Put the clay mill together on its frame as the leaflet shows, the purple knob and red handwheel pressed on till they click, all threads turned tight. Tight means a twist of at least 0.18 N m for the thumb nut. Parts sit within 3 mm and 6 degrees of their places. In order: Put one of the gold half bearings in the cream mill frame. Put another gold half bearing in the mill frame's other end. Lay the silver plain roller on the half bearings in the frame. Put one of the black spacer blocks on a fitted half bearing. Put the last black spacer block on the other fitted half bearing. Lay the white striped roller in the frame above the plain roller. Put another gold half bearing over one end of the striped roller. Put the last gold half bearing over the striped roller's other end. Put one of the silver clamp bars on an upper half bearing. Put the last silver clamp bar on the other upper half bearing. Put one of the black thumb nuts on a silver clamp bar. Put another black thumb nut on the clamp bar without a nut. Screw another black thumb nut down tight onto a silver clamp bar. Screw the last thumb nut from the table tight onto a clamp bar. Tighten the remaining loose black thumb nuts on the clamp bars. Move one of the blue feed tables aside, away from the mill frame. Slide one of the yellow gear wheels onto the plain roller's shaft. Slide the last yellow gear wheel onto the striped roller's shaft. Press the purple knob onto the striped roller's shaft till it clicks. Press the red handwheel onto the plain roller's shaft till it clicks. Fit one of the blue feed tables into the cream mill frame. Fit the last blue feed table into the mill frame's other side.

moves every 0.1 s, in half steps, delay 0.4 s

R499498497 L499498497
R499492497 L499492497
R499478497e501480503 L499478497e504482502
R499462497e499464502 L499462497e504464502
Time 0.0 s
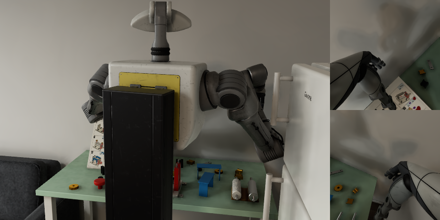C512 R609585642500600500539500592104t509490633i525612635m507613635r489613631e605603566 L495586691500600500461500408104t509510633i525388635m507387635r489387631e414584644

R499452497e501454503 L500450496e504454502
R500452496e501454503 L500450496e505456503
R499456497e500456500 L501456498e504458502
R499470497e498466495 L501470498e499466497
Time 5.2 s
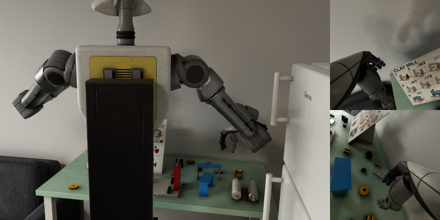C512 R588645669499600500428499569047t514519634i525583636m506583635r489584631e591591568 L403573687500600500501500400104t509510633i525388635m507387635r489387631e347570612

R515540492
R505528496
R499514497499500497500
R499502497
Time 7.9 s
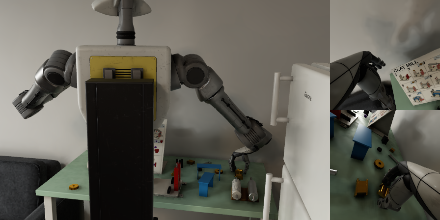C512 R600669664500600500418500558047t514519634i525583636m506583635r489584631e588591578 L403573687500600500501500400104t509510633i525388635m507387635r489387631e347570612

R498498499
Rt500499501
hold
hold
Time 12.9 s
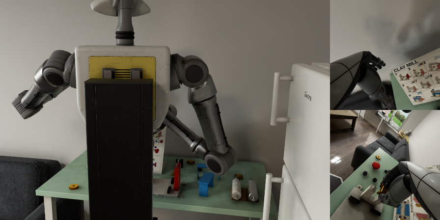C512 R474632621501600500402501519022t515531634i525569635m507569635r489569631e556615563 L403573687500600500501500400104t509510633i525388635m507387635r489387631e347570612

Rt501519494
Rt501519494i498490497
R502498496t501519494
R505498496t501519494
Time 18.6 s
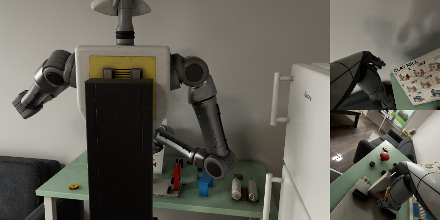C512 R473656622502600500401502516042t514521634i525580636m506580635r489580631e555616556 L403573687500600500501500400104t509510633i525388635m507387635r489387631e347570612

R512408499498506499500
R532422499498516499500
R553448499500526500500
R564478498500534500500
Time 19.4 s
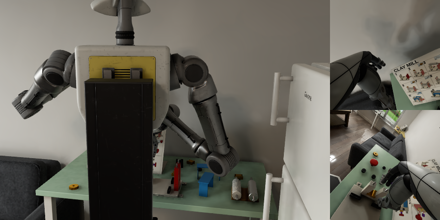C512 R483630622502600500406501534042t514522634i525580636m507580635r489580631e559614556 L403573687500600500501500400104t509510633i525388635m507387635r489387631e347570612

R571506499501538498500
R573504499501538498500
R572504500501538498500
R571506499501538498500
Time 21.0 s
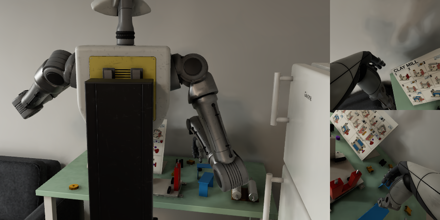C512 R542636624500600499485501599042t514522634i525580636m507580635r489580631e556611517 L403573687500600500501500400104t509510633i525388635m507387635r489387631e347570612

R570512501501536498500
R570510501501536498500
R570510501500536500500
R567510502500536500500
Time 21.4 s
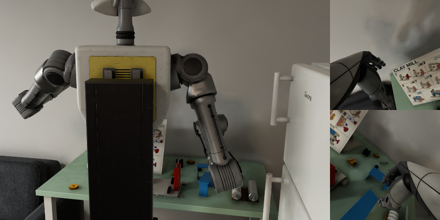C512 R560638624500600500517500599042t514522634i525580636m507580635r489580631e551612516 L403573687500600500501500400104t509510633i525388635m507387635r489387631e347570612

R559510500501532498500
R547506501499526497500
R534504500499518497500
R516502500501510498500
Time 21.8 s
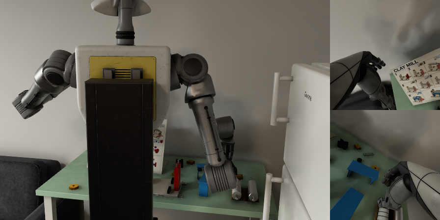C512 R575641625499600500542501591042t514522634i525580636m507580635r489580631e548614520 L403573687500600500501500400104t509510633i525388635m507387635r489387631e347570612

hold
hold
hold
hold
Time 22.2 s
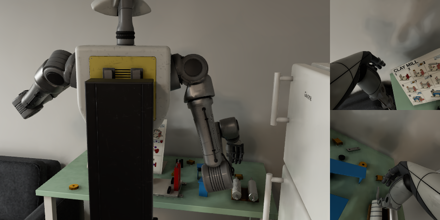C512 R582642625500600500555500584042t514522634i525580636m507580635r489580631e546616523 L403573687500600500501500400104t509510633i525388635m507387635r489387631e347570612

R498500499
R497500501
hold
hold
hold
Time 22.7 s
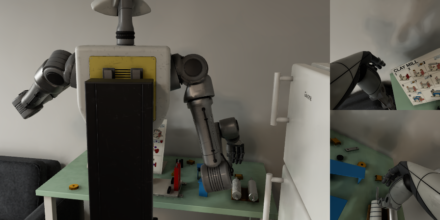C512 R582642625500600500555500584042t514522634i525580636m507580635r489580631e545616523 L403573687500600500501500400104t509510633i525388635m507387635r489387631e347570612

B501502502
B503511508
B507525518
B511539528
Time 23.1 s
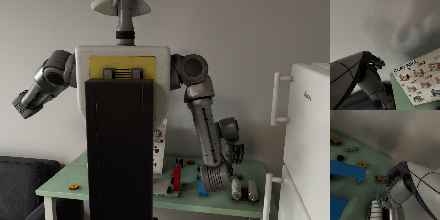C512 R582642626500600500555500584042t514522634i525580636m507580635r489580631e545616523 L403573687500600500501500400104t509510633i525388635m507387635r489387631e347570612

B514549536
B515555541
B515556542
B514553539
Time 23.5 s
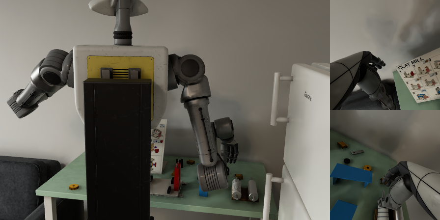C512 R573643632499600500552500586042t514522634i525580636m507580635r489580631e540616527 L392572686499600500504500400104t509510633i525388635m507387635r489387631e340570610

B512545533
B509534525
B506520515
hold
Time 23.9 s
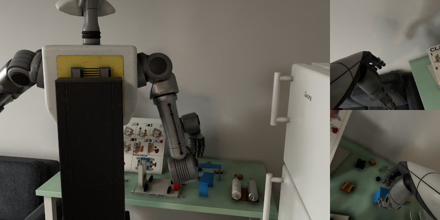C512 R529642651501600500540500592042t514522634i525580636m507580635r489580631e512616544 L343574682501600500518500402104t509510633i525388635m507387635r489387631e302570598

hold
R507502499
hold
hold
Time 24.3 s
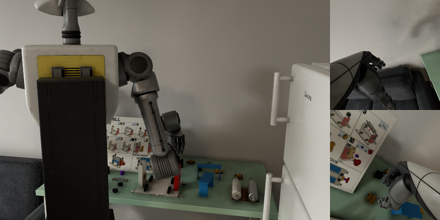C512 R513642657501600500535500594042t514522634i525580636m507580635r489580631e502616549 L325573677501600500523500403104t509510633i525388635m507387635r489387631e289570592

hold
hold
hold
hold
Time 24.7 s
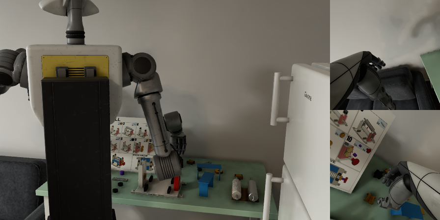C512 R515642657500600500535500594042t514522634i525580636m507580635r489580631e502616549 L328573678500600500522500403104t509510633i525388635m507387635r489387631e289570592

R503518499t500497500i500503500m500503500r500503500
R500538500e511496492
R500558500e523490487
R502570501500498500500e510494490
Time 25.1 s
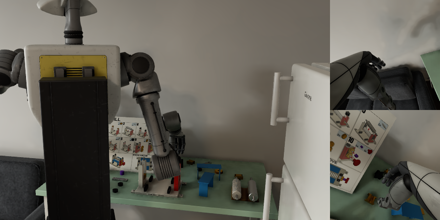C512 R514642657500600500535500594042t514522634i525580636m507580635r489580631e501616549 L327573678500600500523500403104t509510633i525388635m507387635r489387631e289570592

R503568499e494500494
R501554498
R501538498
R499528497
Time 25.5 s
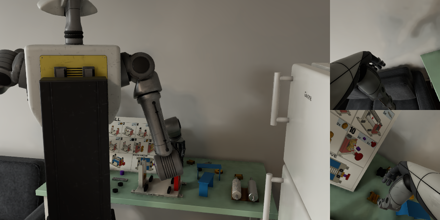C512 R515654658500600500535500594047t513519634i525583636m507582635r489583631e504615547 L327573678500600500523500403104t509510633i525388635m507387635r489387631e289570592

R499514497
R501504498
hold
hold
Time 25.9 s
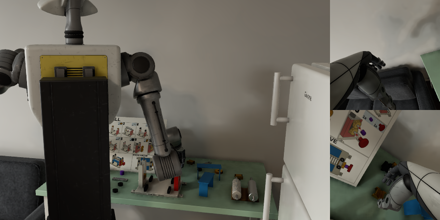C512 R515663658500600500534500594047t513519634i525583636m507582635r489583631e502615546 L327573678500600500523500403104t509510633i525388635m507387635r489387631e289570592

R496510498t500502500i500498500m500498500r500498500
R494520499t501505500i500494500m500495500r500495500
R496522500t501508500i500491500m500492500r500492500e501500503
R498518499t502510501i500490500m500490500r500490500e512498499
R502510496t502510501i500494500m500495500r500495500
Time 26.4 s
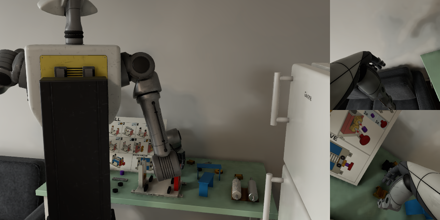C512 R515664658500600500534500594047t513519634i525583636m507582635r489583631e501615546 L327573678500600500523500403104t509510633i525388635m507387635r489387631e289570592

Rt500503500i500494500m500495500r500495500
R501498498502500501500i500499500m500499500r500496500
Rt500507497i500495498m499498499r500494500
Rt502517495i499492497m499497498
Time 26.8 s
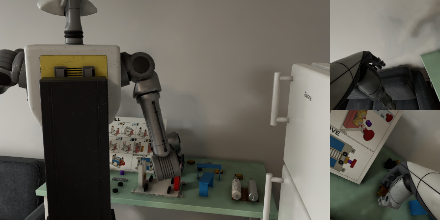C512 R514668658500600500534500594031t515527634i525573636m507574635r489574631e502615546 L327573678500600500523500403104t509510633i525388635m507387635r489387631e289570592

Rt502521494i499490497m500495498r500497499
R501494498t502520494r500496499
R500476496500498500500t501519495i499490497
R500458491500492500500t501518495i499489497
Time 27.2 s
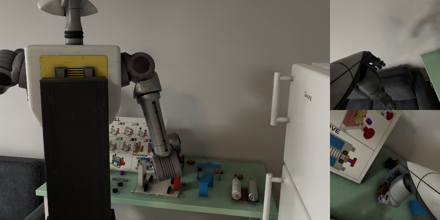C512 R514669658500600500534500594025t515529634i525570635m507570635r489569632e502615546 L327573678500600500523500403104t509510633i525388635m507387635r489387631e289570592

R501452482500482500500t501518495
R501452473500472500500t501518495
R500454466500466500500t501519494
R499458463499464502500t501519494
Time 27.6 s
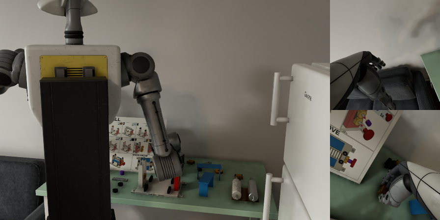C512 R514666657500600500533500594022t515531634i525570635m507570635r489569632e504614545 L327573678500600500523500403104t509510633i525388635m507387635r489387631e289570592

R498458462499462502500t501519494
R498458462499462502500t501519494r500495498
R499458463499464502500t501519494
R499458463499462502500t501519494
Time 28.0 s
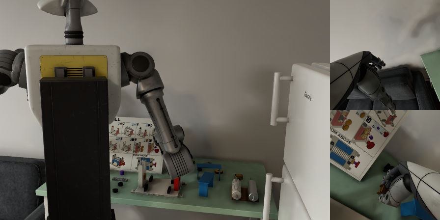C512 R514656651501600500513500599022t515531634i525569635m507570635r489569632e518606538 L327573678500600500522500403104t509510633i525388635m507387635r489387631e289570592

R500458462499462502500t501519494r500496499
R500458462500464500500t501519494
R499456463500464500500t501519494
R498456462499462502500t501519494
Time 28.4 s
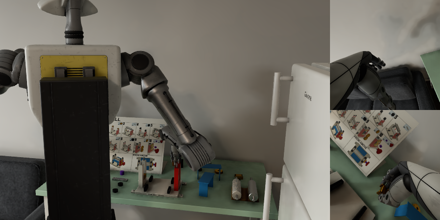C512 R513647644500600500485500599022t515531634i525569635m507570635r489568632e535592533 L327573678500600500522500403104t509510633i525388635m507387635r489387631e289570592

R498458462499462502500t501518494
R499458463499462502500t501518495
R499460463499462502500t501518495
R498464465499464502500t501518495
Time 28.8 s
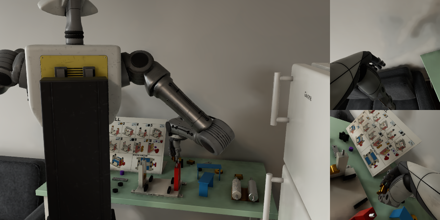C512 R514640637501600500462500593022t515531634i525569635m507570635r489569632e547579531 L327573678500600500522500403104t509510633i525388635m507387635r489387631e289570592

R500476466499464502500t501519494
R501486469500464500500t501519494
R502496471500464500500t501519494r500495498
R505500473499464502500t501519494
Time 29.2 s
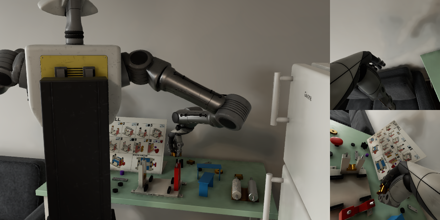C512 R513631630501600500438500578022t515531634i525569635m507570635r489569632e560556533 L327573678500600500522500403104t509510633i525388635m507387635r489387631e289570592

R505502473499462502500t501519494e520428561
R505504473500462500500t501519494r500496499e509462541
R504504471498464499500t501519494e505480528
R504504472498466499500t501519494e505484528
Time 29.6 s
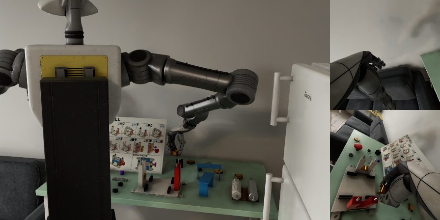C512 R513628623500600500419500559022t515531634i525569635m507569635r489568632e568536541 L327573678500600500523500403104t509510633i525388635m507387635r489387631e289570592

R503510477500472500500t501518495e503496524
R502518483500478500500t501518495
R500524491498488499500t501518495
R499526497t501519494r500495498
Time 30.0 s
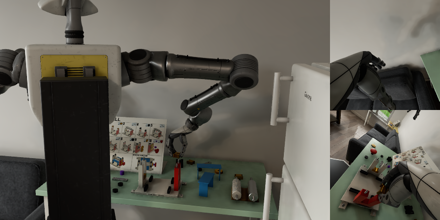C512 R515630617500600500405500532022t515531634i525569635m507569635r489568632e571525552 L327573678500600500523500403104t509510633i525388635m507387635r489387631e289570592

R499516497t501519494
R500504496500500500500t501519494r500496498
Rt501519494
Rt501518495
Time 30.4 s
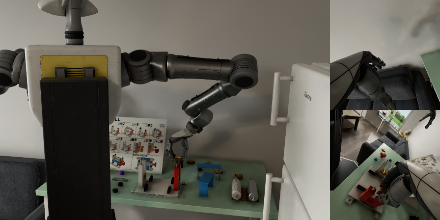C512 R515634614500600500402500519022t515531634i525569635m507569635r489568632e571528554 L327573678500600500523500403104t509510633i525388635m507387635r489387631e289570592

R498496499t501518495r500497499
Rt501518495
R498496499t501518494
Rt501518494
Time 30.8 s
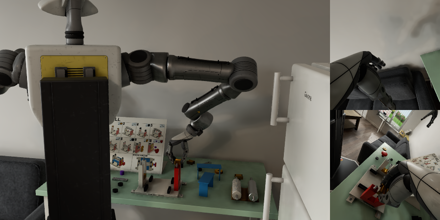C512 R515636614500600500402500519022t515531634i525569635m507569635r489568631e571528554 L327573678500600500523500403104t509510633i525388635m507387635r489387631e289570592

Rt501518495
Rt501518495
Rt501518495
Rt501518495
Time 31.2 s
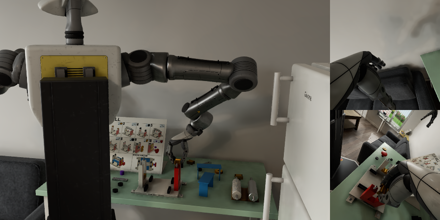C512 R515636614500600500402500519022t515531634i525569635m507569635r489569631e571528555 L327573678500600500523500403104t509510633i525388635m507387635r489387631e289570592

R497498496500498500500t501518495
R497502494501496498500t501518495
R497506494501496498500t501518495
R498506495t501518495
R500506496t501518495
R499506497t501518495
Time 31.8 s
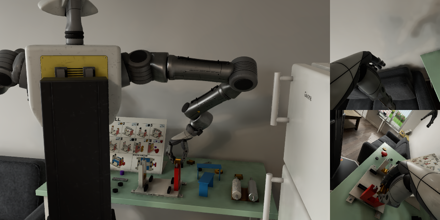C512 R515636614500600500402500518022t515531634i525569635m507569635r489569631e571528555 L327573678500600500523500403104t509510633i525388635m507387635r489387631e289570592

R498506499t501518495
R498506499t501518495
R497504496t501518495
R497502496t501518495
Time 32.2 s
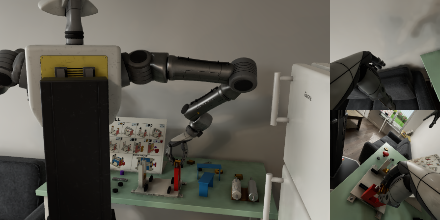C512 R515638614501600500401501517022t515531634i525569635m507569635r489569631e571529555 L327573678500600500523500403104t509510633i525388635m507387635r489387631e289570592

Rt501518495
Rt501518495
R499496497t501518495
R499504497t501518495
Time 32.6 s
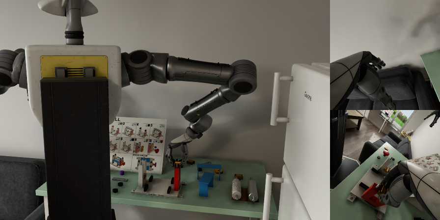C512 R515639614501600500401501516022t515531634i525569635m507569635r489569631e571531555 L327573678500600500523500403104t509510633i525388635m507387635r489387631e289570592

R499520497t501518495
R499536497t501518495
R499548497t501518495
R498550499t501518495
R498542499t501518495
